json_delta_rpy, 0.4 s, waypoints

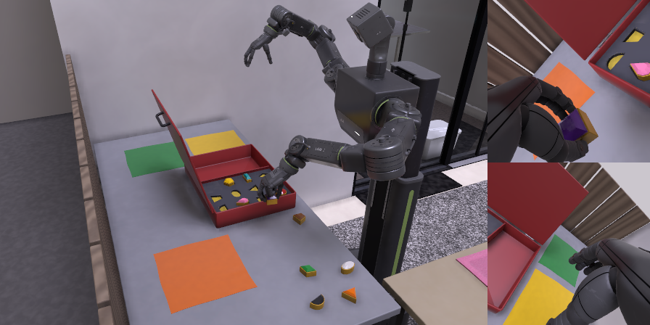R 353 -380 438, 0 0 -100, 100 0 0, 81, tips 13 -10 103, 18 89 104, 3 89 105, -11 90 102, -24 88 86. L 483 159 157, 0 0 -100, -100 7 0, 30, tips 12 -18 104, 20 -60 105, 6 -61 105, -8 -35 47, -18 -35 43. Base. Camera 861 1223 951, -22 -83 -51, -96 27 -2

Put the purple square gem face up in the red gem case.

{"right": {"position": {"x": 0.4, "y": -0.5, "z": -0.1}, "rotation": {"roll": 0.0, "pitch": -0.1, "yaw": 0.0}}, "left": {"position": {"x": -14.2, "y": -117.2, "z": -29.4}, "rotation": {"roll": 0.3, "pitch": -0.2, "yaw": 9.5}, "grip": 0.19, "thumb": {"thumb_x": 0.9, "thumb_y": -14.5, "thumb_z": -2.7}, "index": {"index_x": -1.6, "index_y": 7.1, "index_z": -1.1}, "middle": {"middle_x": -0.4, "middle_y": 7.5, "middle_z": -2.1}, "ring": {"ring_x": -0.1, "ring_y": -0.1, "ring_z": -0.2}, "little": {"little_x": 0.2, "little_y": -0.1, "little_z": 0.1}}}
